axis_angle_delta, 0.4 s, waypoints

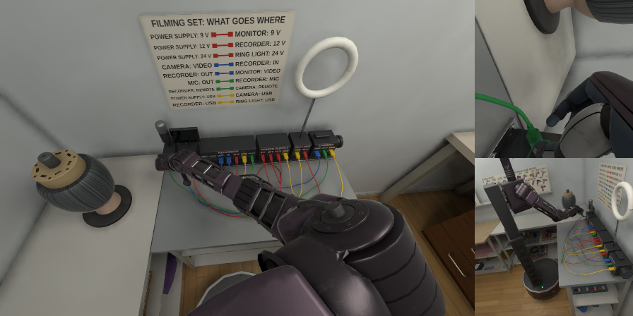R 646 -72 72, 56 -26 -78, 47 88 4, 10, tips 13 23 104, 13 55 105, 6 37 60, -9 34 53, -19 34 48. Base. Head -35 52. Camera 113 -45 702, 50 -35 -79, -58 -82 0

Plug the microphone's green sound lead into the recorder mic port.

position: -13.4 -5.6 6.5; rotation: 0.16 -0.61 -0.78 0.1; gripper: 1.1; thumb: 0.0 -0.1 0.0; index: 0.0 0.1 0.0; middle: 0.0 0.0 0.2; ring: 0.0 0.0 0.2; little: 0.1 0.0 0.2
base: 0.0 0.0 0.0
head: -0.1 0.0
